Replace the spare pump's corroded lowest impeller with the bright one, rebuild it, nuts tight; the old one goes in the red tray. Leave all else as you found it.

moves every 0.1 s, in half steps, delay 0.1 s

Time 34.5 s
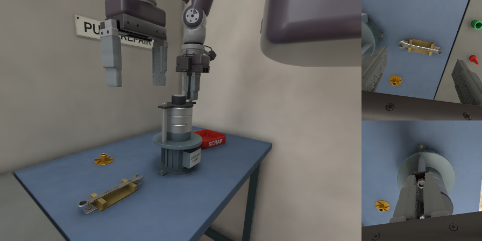C513 R509520402501600500586500448012e538400395 L480507339500600500440500420094e498383329

R500498496501382502500
R501498495500382500500
R501498495500382500500
R502498496500382500500
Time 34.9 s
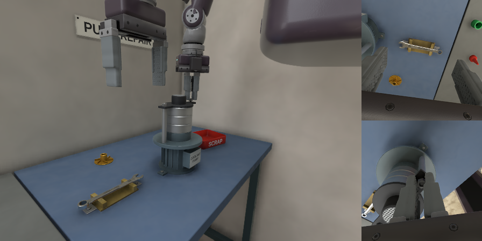C513 R508520402500600500594500533012e538399394 L480507339500600500440500420094e498383328

R502498496500390500500
R502496496500430500500
R502494496500474500500
hold
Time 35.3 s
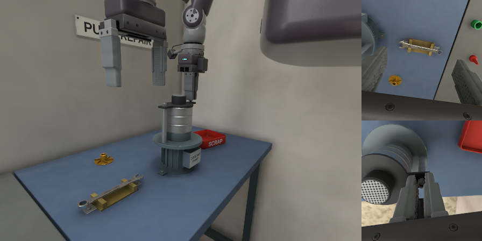C513 R508520402500600500548500588012e538399394 L480507339500600500440500420094e498383328

R503492498
hold
hold
R503496498500546500510
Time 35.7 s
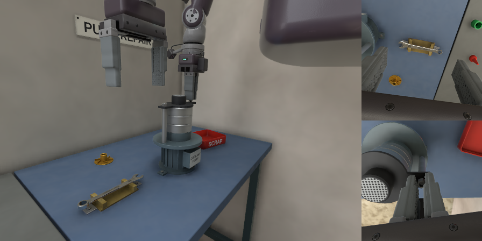C513 R508520402500600500546500589012e538399394 L480507339500600500440500420094e498383328

R503498498500594500508
R502498496498614501500
R502500499498618501500
R503500501500620500500
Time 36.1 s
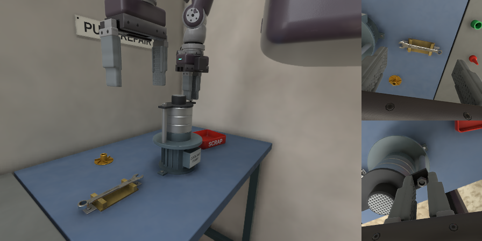C513 R508520401500600500586500552020e538399394 L480507339500600500440500420094e498383328

R503500501500620500500
R502498499498620501500
R502498499498620501500
R502498499500620500500
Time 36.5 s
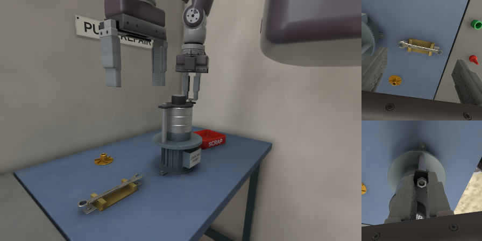C513 R508520401499600500594500465020e538399394 L480507339500600500440500420094e498383329

R502498499500620500500
R502498499498620501500
R503500501498620501500
R503500501498620501500
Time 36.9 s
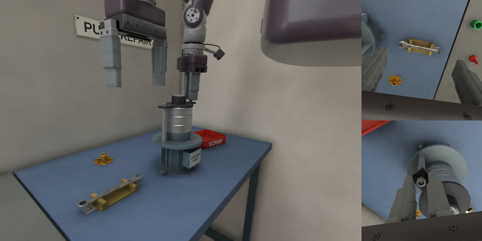C513 R508520401500600500531500405020e538399394 L480507339500600500440500420094e498383329

R503498498498620501500
R502498499498620501500
R502498499498620501500
R502498499498620501500
